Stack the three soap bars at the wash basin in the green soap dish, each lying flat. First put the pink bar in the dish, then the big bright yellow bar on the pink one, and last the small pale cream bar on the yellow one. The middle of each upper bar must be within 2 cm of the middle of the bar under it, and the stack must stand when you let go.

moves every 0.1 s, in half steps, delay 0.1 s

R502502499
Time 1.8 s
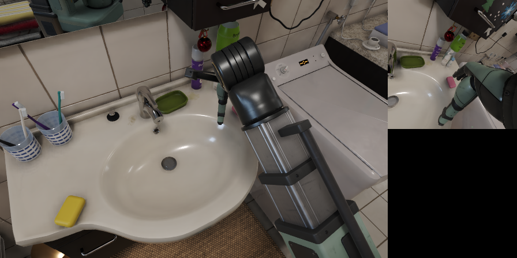C551 R529612362500600500527500596096t515488623i521606624m504606625r487607622e536575316

R509512510500504500500t500503501i500497501m500496500r500496500
R520528528500510500500t500507501i500493501m500493500r500493500
R535548547500522500500t500510501i500490501m500490500r500490500
R548566564499532498500t500511500i500490500m500489500r500490500
R556576570499542498500t500510500i500490500m500489500r500489500
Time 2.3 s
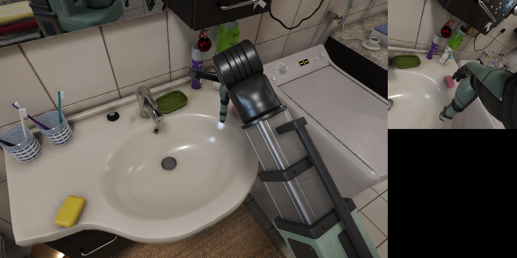C551 R532617366500600500534500594086t515497624i521596626m504598625r488598622e537578319

R561580573499546498500t500504500i500498500m500499500r500494500
R562578569499550498500t500511501i500494501m500497500r500494500
R562578569499550498500t500503500i500499500r500499500
R558576570499550498500t500503500i500497500m500495500r500497500
R555578574499550498500i500498499m500495500
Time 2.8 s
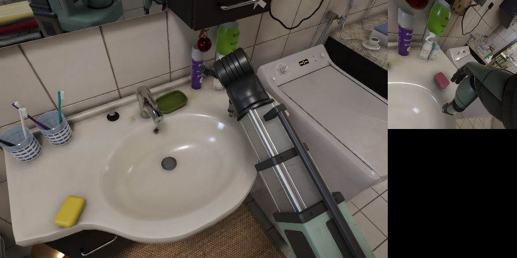C551 R544633381501600499564501577066t515508625i521588626m504590625r488588622e539590335

R552578579499548498500t500505500i500499500m500498500
R549580582499546498500t501518499i500492500m500496500
R543574577499538498500t500502500i500498500m500499500
R532562568499528498500t500495500i500500499
R521544548499518498500i500503500m500501500
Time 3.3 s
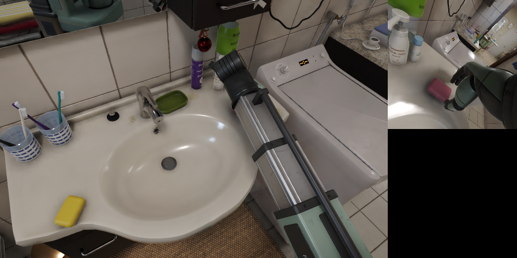C551 R554649397501600497585500553053t516516625i521583626m504585625r488587622e541602356

R511524526i500502500
Rt500498500
hold
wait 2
R501504502
R499508502
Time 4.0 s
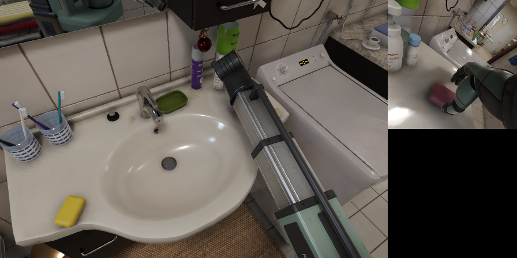C551 R556653402502600497588500548063t515508625i521586625m504586625r488587622e541607364

R497512503
R495514503
R495516503
R497516503
R499516502
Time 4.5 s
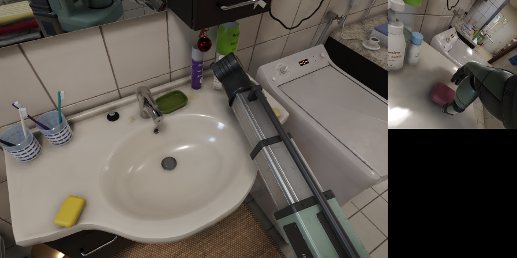C551 R555655402502600497588500548063t515508625i521586625m504586625r488587622e540609364

R499516502
R498516501
R500516500
R500516500
R502514499
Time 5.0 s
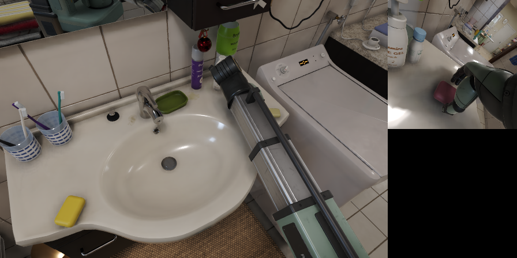C551 R555658403502600497588500548063t515508625i521586625m504586625r488587622e540611364

hold
hold
hold
Ri500499500m500499500
R500502500t500503500i500496500m500496500r500496500
Rt500504500i500495500m500495500r500495500
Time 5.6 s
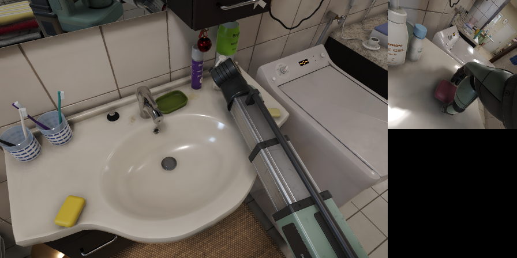C551 R555660403502600497588500548061t515509625i521585625m504585625r488586622e540612364

Ri500495500m500495500r500495500
Rt500504500i500495500m500495500r500495500
Rt500504500i500495500m500495500r500495500
Ri500495500m500495500r500495500
R500500500t500499500i500499500m500499500r500495500
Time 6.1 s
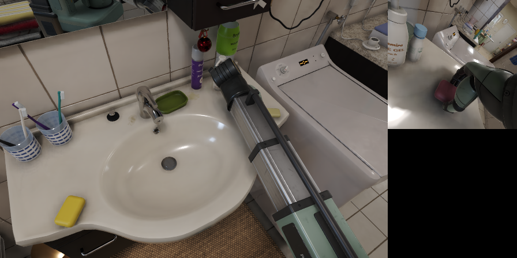C551 R555660403502600497588500548050t515513625i521578625m504578626r488578622e540613364

R500482500t500507499i500497499m500499499r500495500
R495462497500496500500t500516498i500494499m500498499r500498500
R477444490500484500500t501521497i500490499m500495499r500498499
R457440478500470500500t500519497
R439448475500458500500t500520497i500488498m500493499
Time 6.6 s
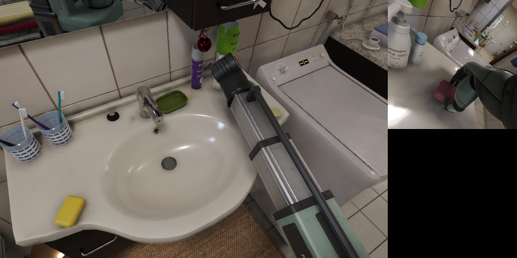C551 R553653402502600497585500552047t516515625i521577625m504577625r487576622e539608363

R431460473500452500500
R425472481501450502500
R424482485501450502500
R426488493501450502500
R429494498500450500500
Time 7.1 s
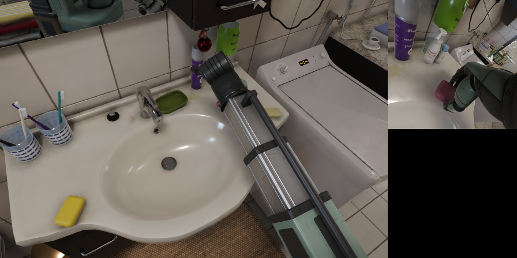C551 R538646397503600498563500578047t516514625i521576625m504576625r487576621e533601353

R431496504500450500500
R432500508501450502500
R435500511501450502500
R435502513501450502500
R436504515501448502500
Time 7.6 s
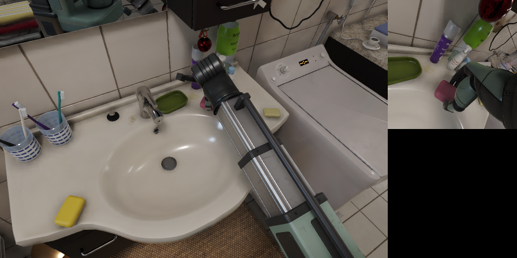C551 R524645398503600499531500595047t516514625i521576625m504576625r487576621e528601350

R434504517501448502500
R435504521500450500500
R436506523500450500500
R435508528501450502500
R435510530501450502500
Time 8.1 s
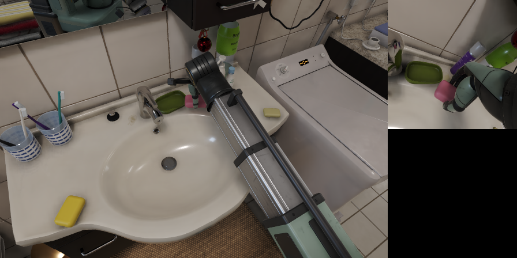C551 R510646402504600500495500600047t516514625i521576625m504576625r487576621e525601353

R432510532501450502500
R431514535501450502500
R430518539501452502500
R432524541501456502500
R444526538500466500500
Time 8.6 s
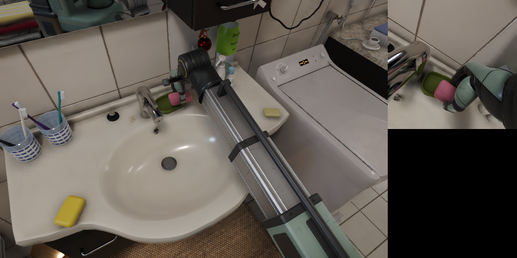C551 R495649409503600501460500592047t516514625i521576625m504576625r487576621e520603362

R456526530498476501500
R476520519
hold
R499504502
hold
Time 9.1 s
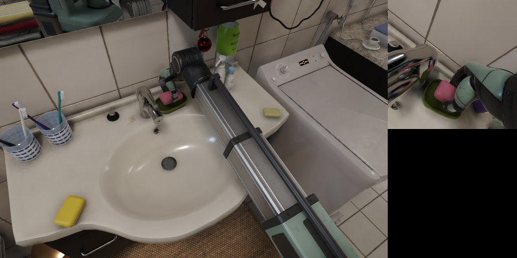C551 R488653414503600501448501585047t516514625i521576625m504576625r487576621e515606370

hold
R500502500
R501506498
R501512496500498500500t499520496i499489498r501498500
R501514496
R501516498
R501516498
